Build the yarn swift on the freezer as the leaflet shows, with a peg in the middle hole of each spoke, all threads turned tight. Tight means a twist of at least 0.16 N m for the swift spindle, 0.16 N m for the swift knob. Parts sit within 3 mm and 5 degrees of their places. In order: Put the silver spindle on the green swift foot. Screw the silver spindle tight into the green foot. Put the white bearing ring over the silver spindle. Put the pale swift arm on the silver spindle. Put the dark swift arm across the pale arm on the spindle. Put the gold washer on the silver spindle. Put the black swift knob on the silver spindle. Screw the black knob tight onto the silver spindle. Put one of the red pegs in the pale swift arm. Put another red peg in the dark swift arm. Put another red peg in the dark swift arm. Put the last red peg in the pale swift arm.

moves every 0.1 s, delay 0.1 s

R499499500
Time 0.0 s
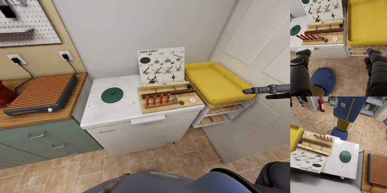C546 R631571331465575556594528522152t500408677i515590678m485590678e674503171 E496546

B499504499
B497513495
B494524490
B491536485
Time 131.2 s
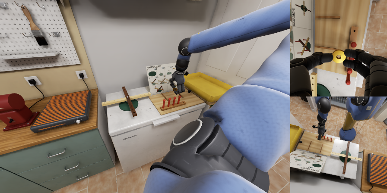C535 R560601427504596529543525413026t500475658i515523660m485523660e637476341 E451535

R448492499503489499500
R448494499502489500500
R448496500501488500500
R448498499501488500500
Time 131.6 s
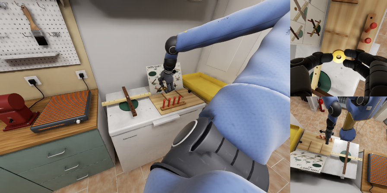C535 R540599426501595532555527421026t500475658i515523660m485523660e631478351 E451535

R449499499500489500500e480513534
R453499499499490500500e482519534
R457500499499490500500
R459501499499491500500
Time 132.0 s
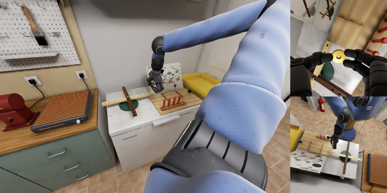C535 R517600426497595531569525432026t500474658i515523660m485523660e617482369 E451535

R460500499498492500500
R461501499497492500500
R461502500496491499500e461484514
R460503500495491499500e455481513
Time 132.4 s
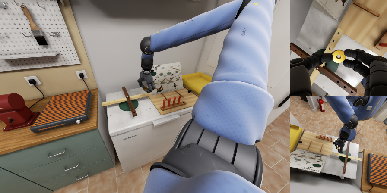C535 R500601426495596526578520440026t500474658i515523660m485523660e600477376 E451535

R458503500494491498500
R458505501492490498500
R458507502491490497500
R458509501491491497500t500511495m500489494
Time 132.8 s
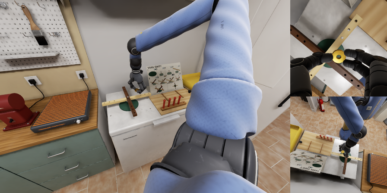C535 R481605427497599515586510450026t500474658i515523660m485523660e577470383 E451535

R455510500490491496500
R463513500491492497500e449508517
R473517500494494498500e471522521
R487516500497497500500e489525519
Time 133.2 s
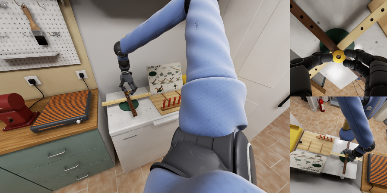C535 R466612427503600502592498460026t500474658i515523660m485522660e556473390 E451535

R497512499e497516511
R501505498500500501500e500509505
R500500498
hold
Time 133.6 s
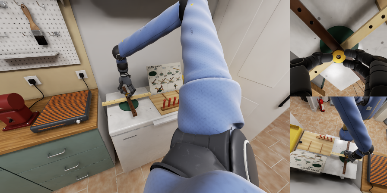C535 R464615426502600501592498461026t500474658i515523660m485522660e554476392 E451535

hold
hold
hold
R501498498
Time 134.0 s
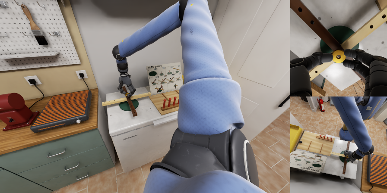C535 R464615427502600501592499461026t500474658i515523660m485522660e555476392 E451535

R502498498
hold
hold
hold
R502501497
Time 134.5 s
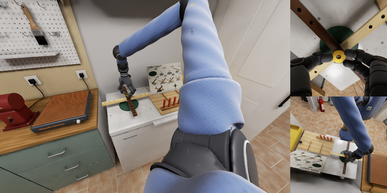C535 R465615427502600501592499461026t500474658i515523660m485522660e555476392 E451535

R503504496
R503506497
R501507498
R500507498
